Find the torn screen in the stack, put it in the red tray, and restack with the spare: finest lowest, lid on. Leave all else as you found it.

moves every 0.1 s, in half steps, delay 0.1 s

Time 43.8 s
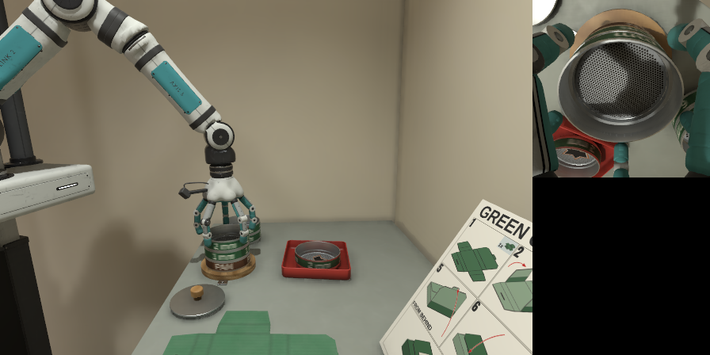C512 R469578449501600500549499587133t500425647i570477647m544560647r456560647l430477647e401443430

R489442564506486482500
R489462578508484476500i501500500l499500500
R487480584510482474500
R487490586512482474500
R487496586512482474500
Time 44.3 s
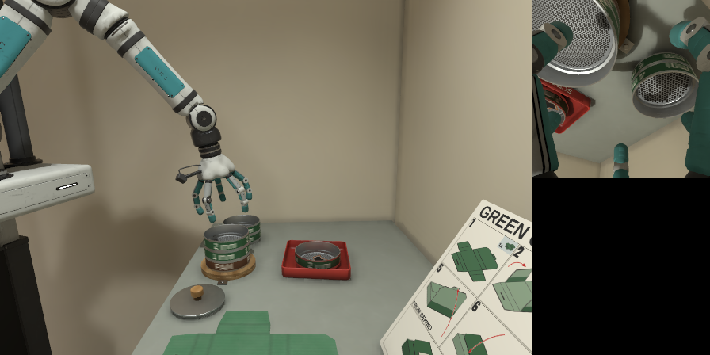C512 R467567470520598509534484593136t500424647i572477647m545561647r455561647l428476647e389434434

R487502586514482474500
R489514570512486478500
R493530540508492486500
R496532516
R498514504
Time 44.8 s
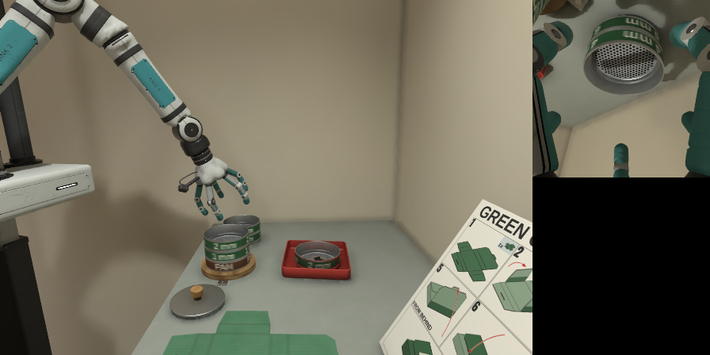C512 R465572488536591521519471594136t500424647i572477647m545561647r455561647l428476647e387435441

hold
hold
hold
R504482502498500506500
R512470508494500514500
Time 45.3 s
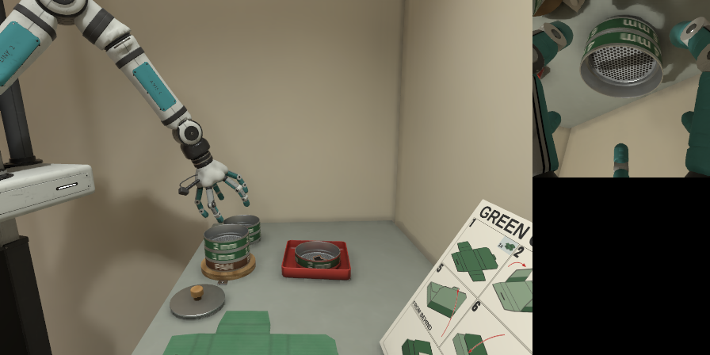C512 R465573488535591521519471594136t500424647i572477647m545561647r455561647l428476647e388436442

R520488512488500522500
R526516516482500528500
R530536520480500530500
R528550518482500530500
R522564514486500526500
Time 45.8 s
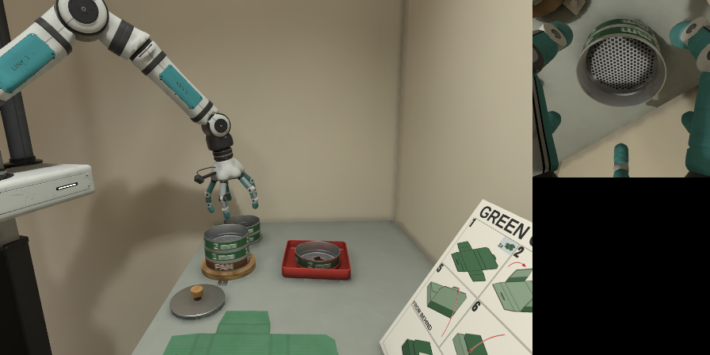C512 R472576493512599507524490597136t500424647i572477647m545561647r455561647l428476647e396445447

R516572510490500520500t500502500i498501500m499499500r501498500l502501500
R508562504494500510500t500505500i495502500m497496500r503496500l505502500
R502542500t500508500i492503500m495493500r505493500l508503500
R498518500t500510500i490503500m494491500r506492500l510503500
R496504500t500508500i490503500m493491500r507491500l510503500
